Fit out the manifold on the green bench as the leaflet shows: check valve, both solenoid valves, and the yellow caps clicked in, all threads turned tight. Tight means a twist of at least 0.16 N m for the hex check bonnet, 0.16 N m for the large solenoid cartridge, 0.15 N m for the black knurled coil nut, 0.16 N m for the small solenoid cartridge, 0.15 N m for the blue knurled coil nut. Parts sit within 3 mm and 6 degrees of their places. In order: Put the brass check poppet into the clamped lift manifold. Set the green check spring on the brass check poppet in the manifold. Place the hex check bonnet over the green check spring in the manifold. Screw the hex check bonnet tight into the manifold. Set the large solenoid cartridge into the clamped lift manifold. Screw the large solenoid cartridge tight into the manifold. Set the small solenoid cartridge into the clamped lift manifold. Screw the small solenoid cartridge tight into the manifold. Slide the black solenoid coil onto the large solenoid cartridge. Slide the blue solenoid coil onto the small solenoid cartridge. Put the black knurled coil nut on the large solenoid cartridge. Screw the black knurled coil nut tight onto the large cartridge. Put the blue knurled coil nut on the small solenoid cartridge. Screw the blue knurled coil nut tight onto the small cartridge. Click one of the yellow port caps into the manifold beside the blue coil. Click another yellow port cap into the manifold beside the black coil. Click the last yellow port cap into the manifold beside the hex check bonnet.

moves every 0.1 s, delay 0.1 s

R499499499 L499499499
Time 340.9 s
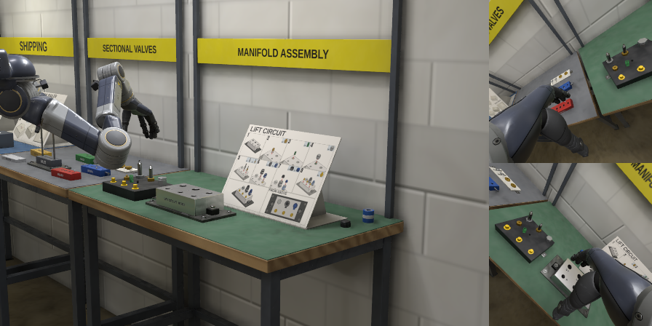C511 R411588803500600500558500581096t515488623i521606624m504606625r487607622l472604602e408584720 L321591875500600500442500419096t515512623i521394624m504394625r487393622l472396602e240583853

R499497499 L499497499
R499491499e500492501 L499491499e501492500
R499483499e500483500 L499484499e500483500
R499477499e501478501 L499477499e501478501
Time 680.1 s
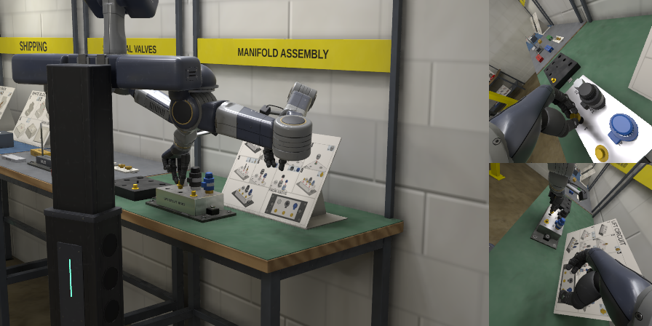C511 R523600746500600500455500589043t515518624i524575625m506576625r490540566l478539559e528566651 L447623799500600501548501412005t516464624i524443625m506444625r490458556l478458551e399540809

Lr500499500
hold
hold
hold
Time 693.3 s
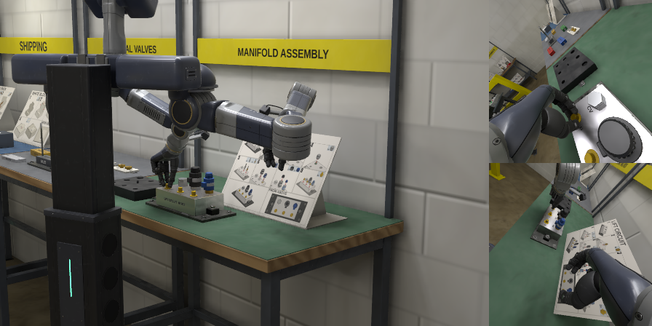C511 R523600747500600500455500589043t515518624i524575625m506576625r490540566l478539559e528566651 L435628812496600502564504423010t515467625i524442626m506442627r490457556l478458551e391542812

Lt500503500r500502506l501502505
Lm500496499r500501504l500502504
Lr500501507l501502506
L499499499
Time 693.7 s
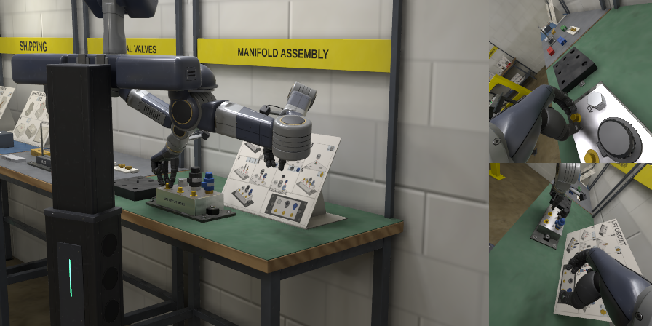C511 R523600747500600500455500589043t515518624i524575625m506576625r490540566l478539559e528566651 L435628812496600502564504423022t515472625i524436626m506435626r490459560l478460555e390542812

L499493499r500501505l501500504
L498486500r500500502
L494473501500503500500
L491462502500506500500
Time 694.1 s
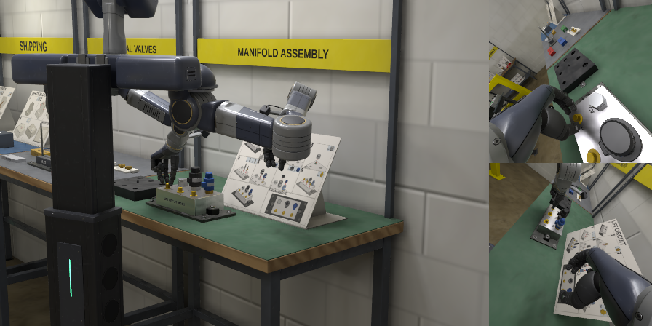C511 R523600747500600500455500589043t515518624i524575625m506576625r490540566l478539559e528566651 L435625812496600502564504423022t515472625i524435626m506435625r490460566l479461559e390540812

L492471502500505500500e482488501
Le488511505
Le492526507
Le494529506
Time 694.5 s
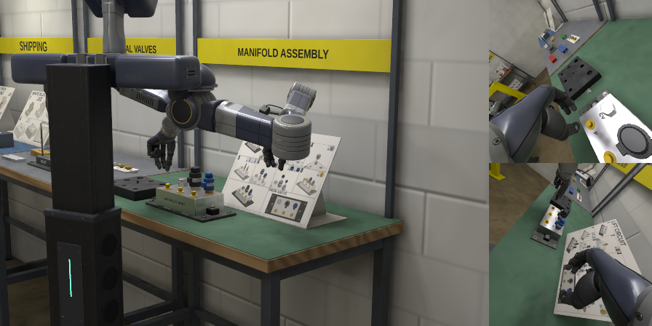C511 R523600746500600500455500589043t515518624i524575625m506576625r490540566l478539559e528566651 L433614813496600502559504419022t515472625i524435626m506435625r490460566l479461559e383537813

L490491503499507500500t500506500i499493500m500494500e478520505
L472472509499522499500t500514500i499485500m500486500e446493500
L457464513499533499500t500513499e418476491
L453474513499536499500e408486480
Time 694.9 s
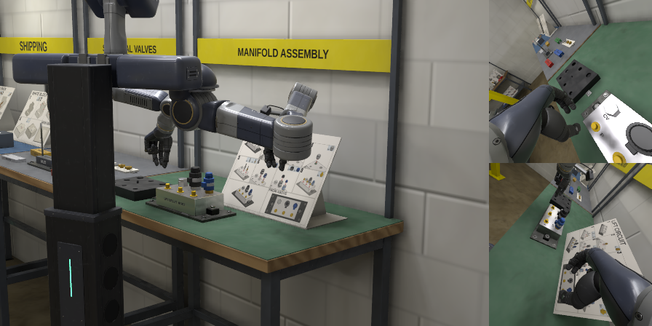C511 R524600747499600500455500589043t515518624i524575625m506576625r490540566l478539559e528566651 L428609815496600501546503411033t515477625i524429626m506429625r490460566l479461559e370543814

L455486514499536499500m500497500e406505468
L456494515499536500500t500501500e407510453
L456498516499536500500e415511438
L459499514499533500500e430510434
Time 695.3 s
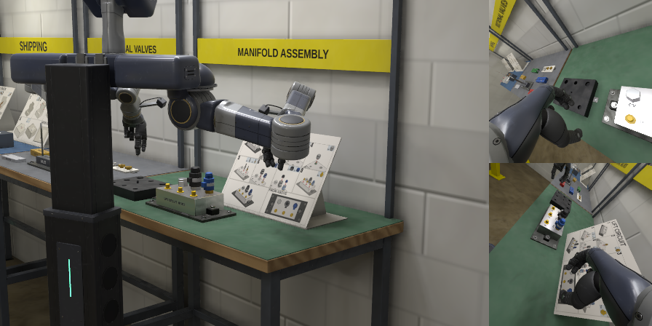C511 R523600747500600500455500589043t515518624i524575625m506576625r490540566l478539559e528566651 L408601821498600501493501400050t515485624i523420626m506421625r490460566l479461559e330541800

L462500512499530499500e451510439
L465500512500528499500
L466499512500527499500
L466499512500527499500
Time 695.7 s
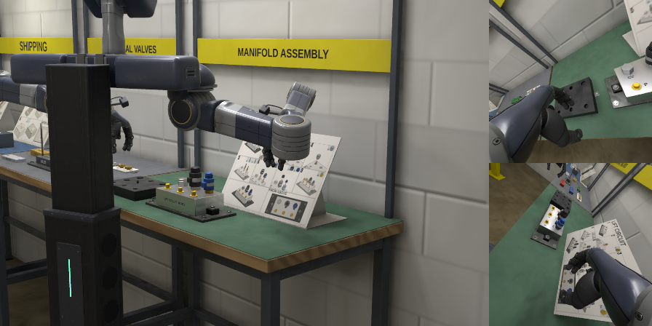C511 R523600747500600500455500589043t515518624i524575625m506576625r490540566l478539559e528566651 L392601827498600500449499414050t515486624i523420626m506421625r490460566l479461559e306545774

L467500512500527499500e490531479
L473500509500523499500e497536491
L481500505500516500500e499526496
L490500502501509500500
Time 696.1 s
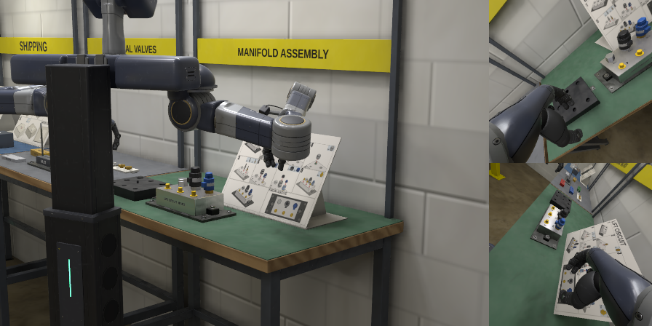C511 R523600747500600500455500589043t515518624i524575625m506576625r490540566l478539559e528566651 L379601832501600500421501439050t515486624i523420626m506421625r490460566l479461559e302557764

hold
hold
hold
hold
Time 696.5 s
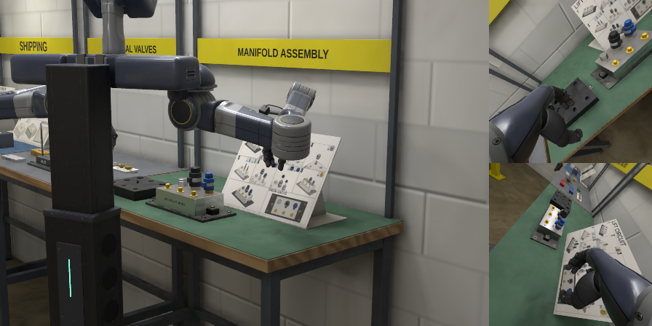C511 R523600747500600500455500589043t515518624i524575625m506576625r490540566l478539559e528566651 L376601833501600501416501446050t515486624i523420626m506421625r490460566l479461559e302561763

hold
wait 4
L500499498
hold
hold
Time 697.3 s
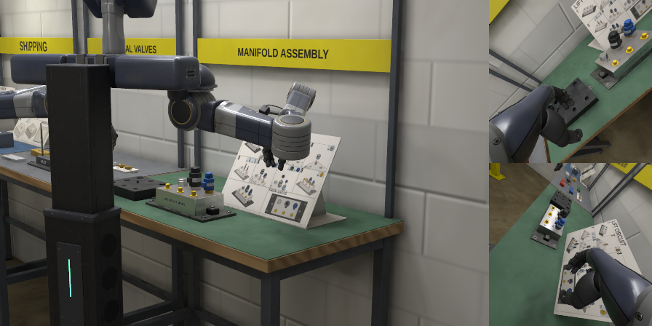C511 R523600747500600500455500589043t515518624i524575625m506576625r490540566l478539559e528566651 L377601832501600501416501446050t515486624i523420626m506421625r490460566l479461559e302561763

hold
hold
hold
hold
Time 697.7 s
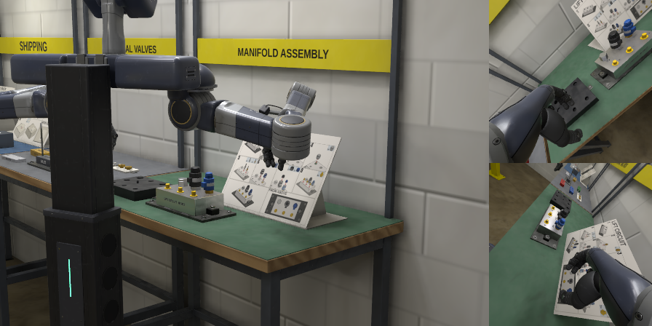C511 R523600747500600500455500589043t515518624i524575625m506576625r490540566l478539559e528566651 L377601832501600501416501446050t515486624i523420626m506421625r490460566l479461559e302561763

hold
hold
hold
hold
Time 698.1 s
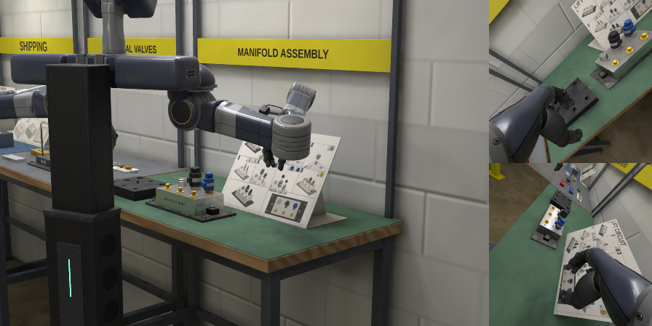C511 R523600747500600500455500589043t515518624i524575625m506576625r490540566l478539559e528566651 L377601833501600501416501446050t515486624i523420626m506421625r490460566l479461559e302561763

done
